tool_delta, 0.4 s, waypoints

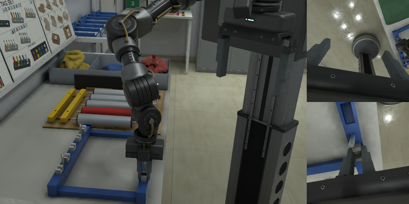R -8 632 901, 0 100 0, 100 0 -9, 15. L 179 200 591, 0 100 0, -68 0 73, 110. Base. Camera 691, 1 39 92, 100 -3 0

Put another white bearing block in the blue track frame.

R500500501500500500519 L500500500 B500500500
